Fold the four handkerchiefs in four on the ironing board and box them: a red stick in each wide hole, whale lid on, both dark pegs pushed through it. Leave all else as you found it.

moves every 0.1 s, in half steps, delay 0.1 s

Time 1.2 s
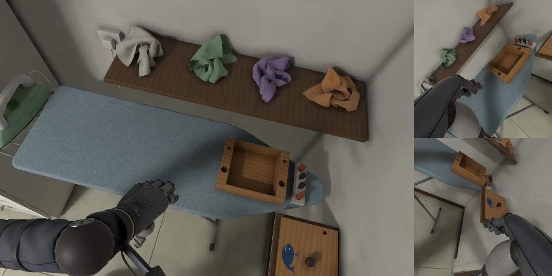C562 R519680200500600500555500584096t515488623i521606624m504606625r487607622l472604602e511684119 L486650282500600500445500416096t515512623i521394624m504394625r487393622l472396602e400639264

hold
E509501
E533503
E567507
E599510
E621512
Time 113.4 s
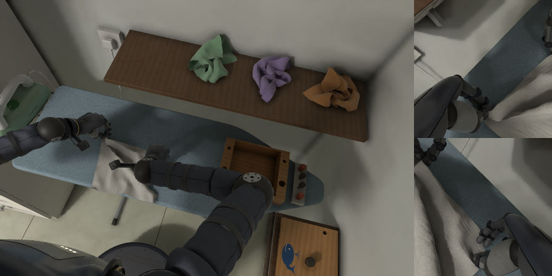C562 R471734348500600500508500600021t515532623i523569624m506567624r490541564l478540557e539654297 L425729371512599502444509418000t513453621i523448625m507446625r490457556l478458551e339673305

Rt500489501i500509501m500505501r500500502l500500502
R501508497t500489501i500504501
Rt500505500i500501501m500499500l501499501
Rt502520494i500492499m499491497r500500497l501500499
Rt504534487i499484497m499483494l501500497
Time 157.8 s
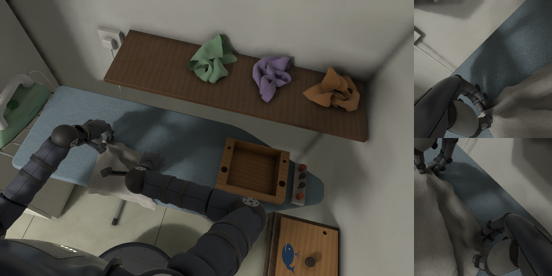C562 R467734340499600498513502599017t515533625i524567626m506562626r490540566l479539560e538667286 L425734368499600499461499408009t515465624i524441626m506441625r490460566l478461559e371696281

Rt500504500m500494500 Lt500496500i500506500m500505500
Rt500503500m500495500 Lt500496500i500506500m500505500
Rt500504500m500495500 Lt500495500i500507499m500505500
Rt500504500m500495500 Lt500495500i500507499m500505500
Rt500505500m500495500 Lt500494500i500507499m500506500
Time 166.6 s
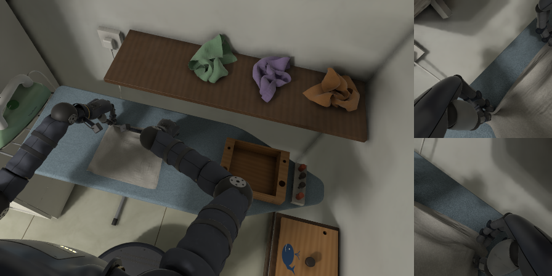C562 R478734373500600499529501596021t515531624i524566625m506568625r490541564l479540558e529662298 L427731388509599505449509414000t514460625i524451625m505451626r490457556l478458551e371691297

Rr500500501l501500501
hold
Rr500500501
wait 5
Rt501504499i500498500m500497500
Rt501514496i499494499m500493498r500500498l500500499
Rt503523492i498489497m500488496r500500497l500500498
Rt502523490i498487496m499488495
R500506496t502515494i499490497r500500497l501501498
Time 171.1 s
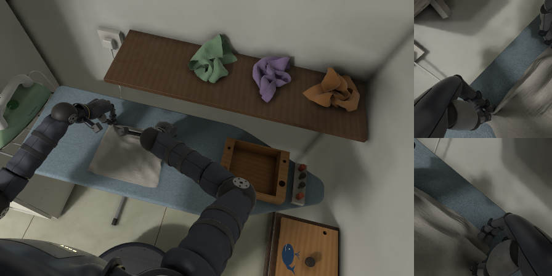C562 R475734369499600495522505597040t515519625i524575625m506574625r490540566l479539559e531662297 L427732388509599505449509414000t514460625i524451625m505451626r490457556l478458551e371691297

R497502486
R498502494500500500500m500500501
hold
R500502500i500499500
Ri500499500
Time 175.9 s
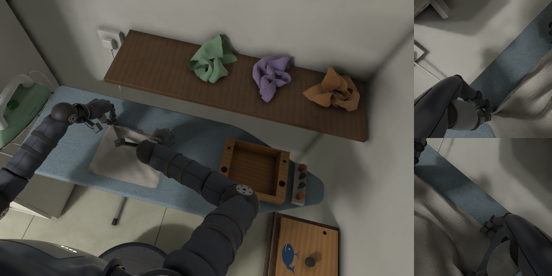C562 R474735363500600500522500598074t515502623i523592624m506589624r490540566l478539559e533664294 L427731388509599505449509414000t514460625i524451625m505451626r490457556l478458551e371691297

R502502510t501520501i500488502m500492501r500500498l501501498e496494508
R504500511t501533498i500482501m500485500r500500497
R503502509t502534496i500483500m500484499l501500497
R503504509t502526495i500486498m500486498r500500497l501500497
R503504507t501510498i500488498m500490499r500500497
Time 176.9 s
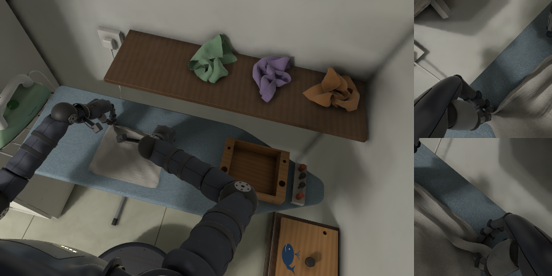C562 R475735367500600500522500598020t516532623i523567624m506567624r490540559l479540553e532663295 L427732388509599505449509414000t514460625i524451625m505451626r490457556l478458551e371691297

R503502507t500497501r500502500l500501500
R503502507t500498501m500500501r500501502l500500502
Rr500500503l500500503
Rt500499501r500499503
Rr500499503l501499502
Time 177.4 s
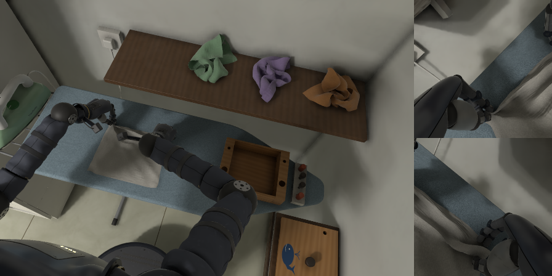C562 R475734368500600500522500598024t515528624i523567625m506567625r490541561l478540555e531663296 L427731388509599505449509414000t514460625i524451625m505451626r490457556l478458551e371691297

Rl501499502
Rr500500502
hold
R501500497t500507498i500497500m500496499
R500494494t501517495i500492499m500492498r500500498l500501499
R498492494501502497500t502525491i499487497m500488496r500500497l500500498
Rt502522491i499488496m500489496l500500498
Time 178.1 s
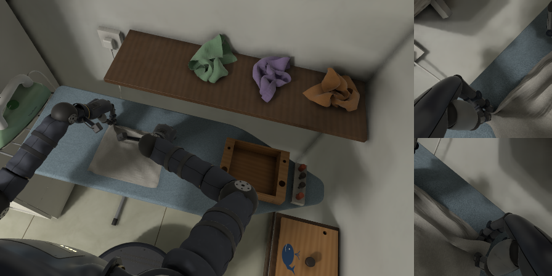C562 R475733368501600500522500597002t516543620i523560624m506560623r490541562l479540556e532663296 L427732388509599505449509414000t514460625i524451625m505451626r490457556l478458551e371691297

R500496500500500500500i499491497m499492497r500500497l501501498
R500498500t502512495m499493498r500500497l501501498
Rt502512495i498491497l500501498
Rt502513495i498490497m500492497r499501497l500500498
Rl500500498
Rt502514494i499489497m500491497l500501498
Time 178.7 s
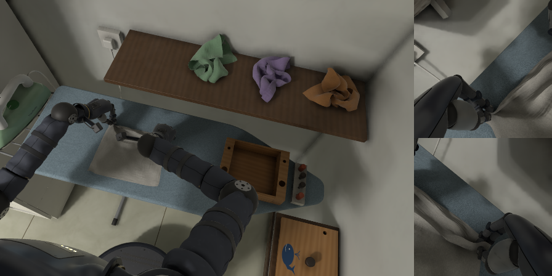C562 R475733367501600500522500597000t515546620i523559624m506557623r490541558l479541553e532663296 L427732388509599505449509414000t514460625i524451625m505451626r490457556l478458551e371691297

Rt503515493i499488496m500490496r500501499
hold
Rt503516493i498488496r500502499
Rm499490496
hold
Rt502518492i497488495m499489495
Ri497488495
hold
Ri497487495m499488494
hold
Rt503518491
R500498500502498499500 L499496498
R500494500503496501500t503519491 L499488496502500499500
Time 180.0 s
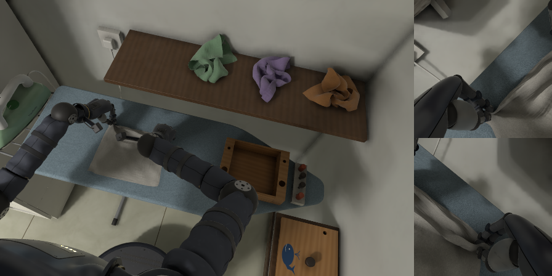C562 R475733367501600500522499597000t515545621i524557625m506556624r490543556l478542551e532663295 L427731388509599505449509414000t514460625i524451625m505451626r490457556l478458551e371691297

R501488497505494502500 L497482493
R500484496509492501500 L498478488502500499500
R500484494511490500500 L496474482504500499500
R500482494511490500500 L495472481504500499500
R501482491511490502500 L494474479504500499500
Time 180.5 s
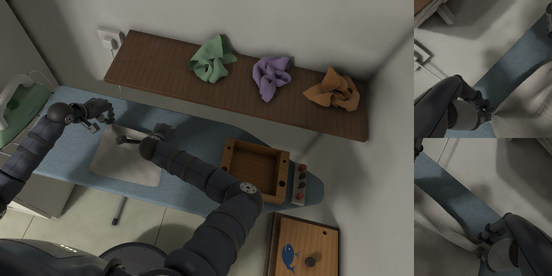C562 R475729367500600508515493599000t515546621i524557625m506556624r490543556l478542551e536662293 L426726385510599507450511414000t514460625i524451625m505451626r490457556l478458551e368692293

R498484490511488502500e523490487 L493478475505498496500
R500486487511488502500 L491480471505498496500
R499486485510490503500 L491484469506500498500
R497488482507492502500 L493486469506500498500
R496490482506494500500 L493488469505500496500
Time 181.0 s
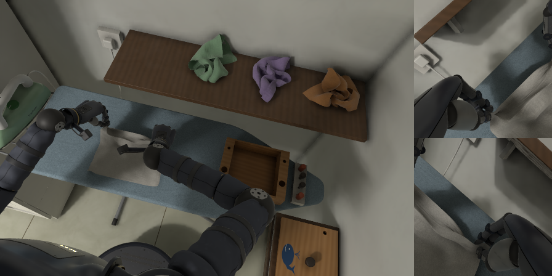C562 R475725364497598517506483598000t515546621i524557625m506556624r490543556l478542551e542661289 L424720378513598512451517415000t514460625i524451625m505451626r490457556l478458551e364693285

R497494482506494500500 L490492467505500496500
R497494480507494502500 L489494466505500496500
R497496480507494502500 L492494467506500498500
R497498480506494500500 L492496467506500498500
R497500480504496500500 L491500465505500496500
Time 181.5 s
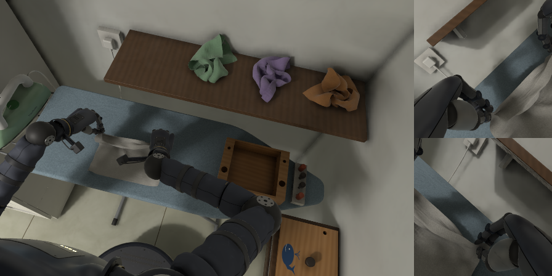C562 R474723359495597523500477597000t515546621i524557625m506556624r490543556l478542551e545662285 L422718369516597517451523416000t514460625i524451625m505451625r490457556l478458551e359694275

R497502482504500500500 L492504467505500496500
R496504482504500500500 L492510467
R495508481504500500500 L490512467504500499500
R497508482504500500500e501508491 L491514469504500499500
R497508482504500500500e502506493 L493516470504500499500
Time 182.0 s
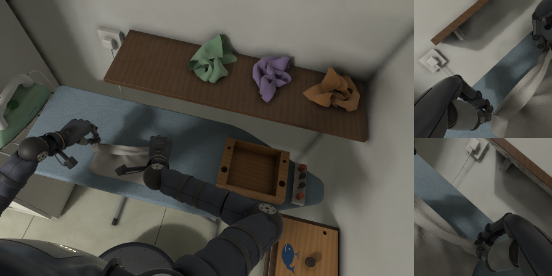C562 R473724354494596527499472596000t515546621i524557625m506556624r490543556l478542551e546664281 L420720360518596521452528417000t514460625i524451625m505451625r490457556l478458551e355694264

R497510482504500500500 L494520472503500497500
R498512484 L492520473503500497500
R497512486502500499500 L493522475
R497514486 L494526479502500499500
R500514487 L496528482
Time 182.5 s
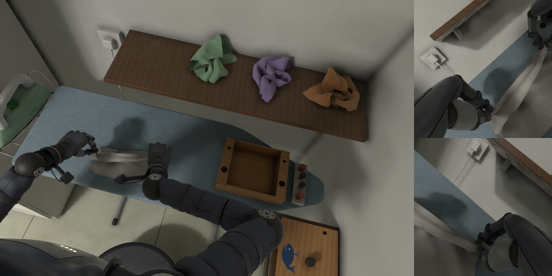C562 R472727350494595530499470595000t515546621i524557625m506556624r490543556l478542551e546667278 L418725353520595524453530417000t514460625i524451625m505451625r490457556l478458551e353692255

R501512491 L495524487
R500510494 L497520491
R500508496 L498514494
R501504497 L499510496
hold
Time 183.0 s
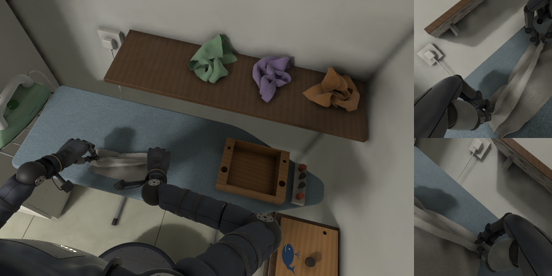C562 R472730348494595530499470595000t515546621i524557625m506556624r490543556l478542551e545668277 L417731350520595524453531417000t514460625i524451625m505451625r490457556l478458551e352692252

hold
L498498501
R500488500 L499486503
R500476500500498500500 L500474506499500503500
R500464500498496501500 L502460510
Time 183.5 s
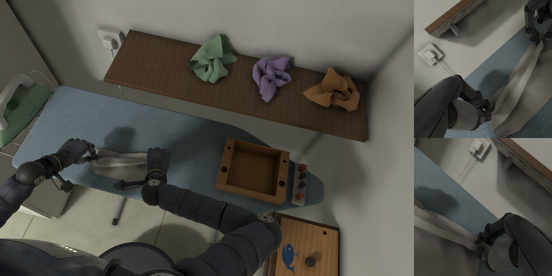C562 R472728348494595530499470595000t515546621i524557625m506556624r490543556l478542551e546667277 L417728351520595524453530417000t514460625i524451625m505451625r490457556l478458551e352692253

R499456498496496500500e516472513 L504452516498500501500
R498450501496494500500e515468518 L505446519496500501500
R497446503496494500500e514468516 L506444521
R497446503496494500500e514470514 L505442524497502503500
R496446506e510472515 L505442526497502503500
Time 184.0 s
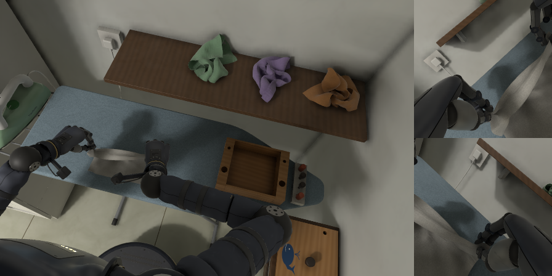C562 R471714348493596526494473596000t515546621i524557625m506556624r490543556l478542551e550659281 L418714356518596521452527417000t514460625i524451625m505451625r490457556l478458551e353693262

R499448513498498501500 L508444527
R502450523 L509446529498500501500
R507454530 L507448531
R509458535 L509450535
R510462537 L508452538
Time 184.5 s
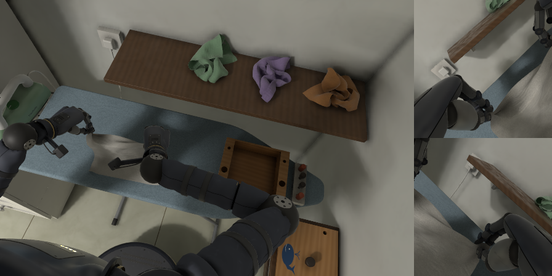C562 R472701354493596526493474596000t515546621i524557625m506556624r490543556l478542551e552652285 L420699365517597520452526416000t514460625i524451625m505451625r490457556l478458551e356693278

R508462540 L508454540
R510464539e501470521 L509454541e525494557
R510462539 L511454541e527492556
R510460539 L511454541
R508462538 L510456539
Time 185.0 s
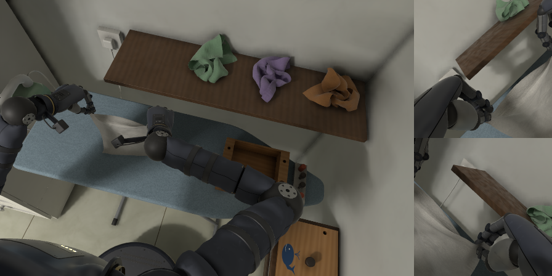C562 R475691365493596526493474596000t515546621i524557625m506556624r490543556l478542551e552645290 L423687376517597520451526416000t514460625i524451625m505451625r490457556l478458551e362690294

R506466532 L507462536
R505472526 L505468530
R506478521 L505476524
R505484513 L504482516
R502492506 L503490507
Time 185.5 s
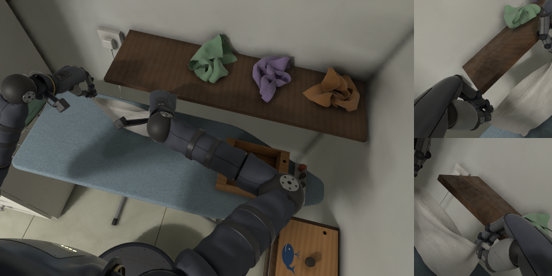C562 R476684372493596525493474596000t515546621i524557625m506556624r490543556l478542551e551641293 L425679383517597520451525416000t514460625i524451625m505451625r490457556l478458551e365686304

R501498502
hold
hold
hold
hold
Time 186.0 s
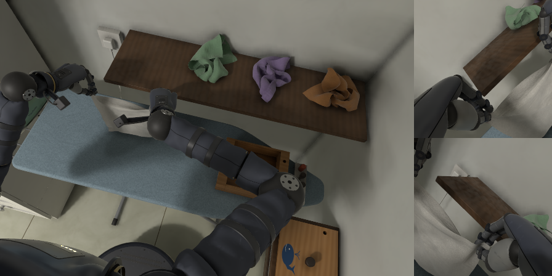C562 R476683372493596526493474596000t515546621i524557625m506556624r490543556l478542551e551641293 L425679384517597520451526416000t514460625i524451625m505451625r490457556l478458551e366686304

hold
hold
hold
hold
hold
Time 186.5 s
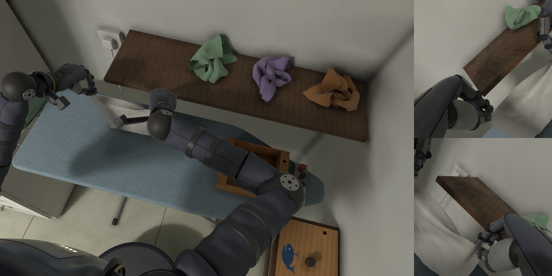C562 R476684372493596526493474596000t515546621i524557625m506556624r490543556l478542551e551641293 L425679384517597520452526416000t514460625i524451625m505451625r490457556l478458551e366686304

hold
hold
hold
hold
hold
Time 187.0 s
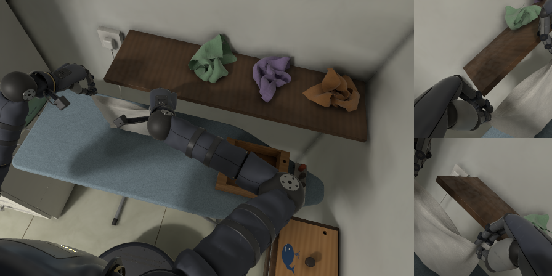C562 R476684372493596526493474596000t515546621i524557625m506556624r490543556l478542551e551641293 L425679384517597520452526416000t514460625i524451625m505451625r490457556l478458551e366686304

hold
hold
hold
hold
hold
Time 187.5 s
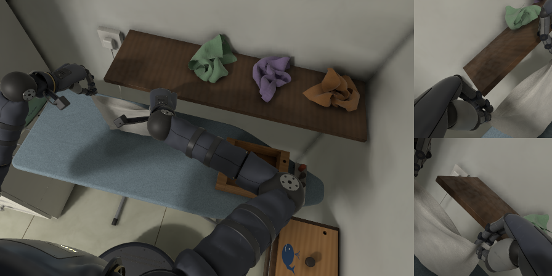C562 R476684372493596526493474596000t515546621i524557625m506556624r490543556l478542551e551641293 L425679384517597520452526416000t514460625i524451625m505451625r490457556l478458551e366686304

hold
hold
hold
hold
R499508496 L498508494
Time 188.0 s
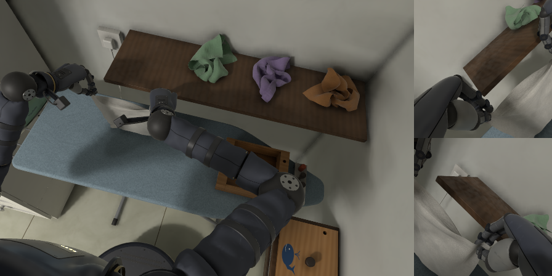C562 R476684372493596526493474596000t515546621i524557625m506556624r490543556l478542551e551641293 L425679384517597520452526416000t514460625i524451625m505451625r490457556l478458551e366686304

R495520493 L494516489
R493530488 L491524482
R491534482500498500500e498514494 L489528476499498498500
R489538476 L489530470
R490536472 L489526466
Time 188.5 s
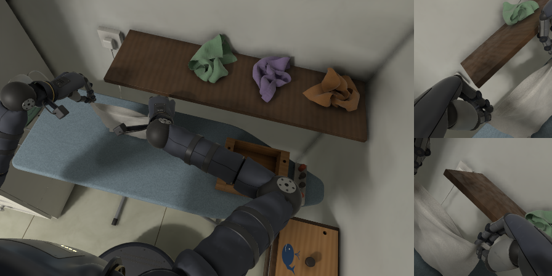C562 R474691368492596526492474596000t515546621i524557625m506556624r490543556l478542551e550645291 L422685378518596520453526416000t514460625i524451625m505451625r490457556l478458551e362689296

R489532466497500499500 L489522459498500501500
R488524462 L488518457496500501500
R488520457497500499500 L490514457497502503500
R490516455496500500500 L490512457497502503500
R491512452e505506490 L492514456496500501500
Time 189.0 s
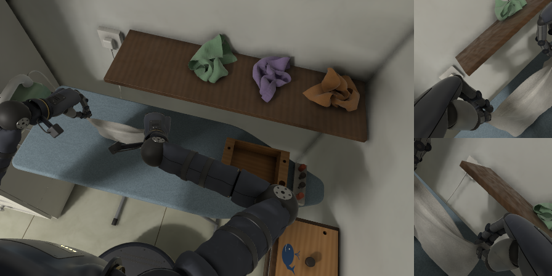C562 R471698357493597523492476597000t515546621i524557625m506556624r490543556l478542551e550650288 L419690367516597517452523416000t514460625i524451625m505451625r490457556l478458551e358691286

R491512452496500500500 L492514456496500501500
R491514454 L492516456
R490518457 L492518456498500501500
R490522457498500501500 L491522459498500501500
R490524457 L492524460
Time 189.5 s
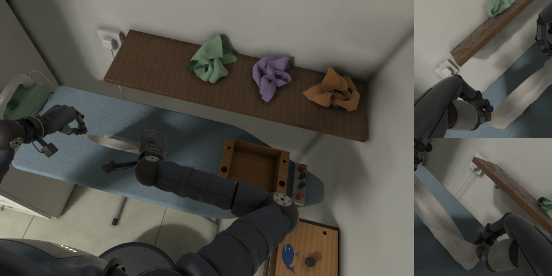C562 R469703345493598521492479597000t515546621i524557625m506556624r490543556l478542551e551654284 L417695355516598515452521415000t514460625i524451625m505451625r490457556l478458551e353692274

R491526459e500516487 L492526460
R491526459 L492526462
R492528460 L490526463
R492528460 L490528463
R492530460 L492528462
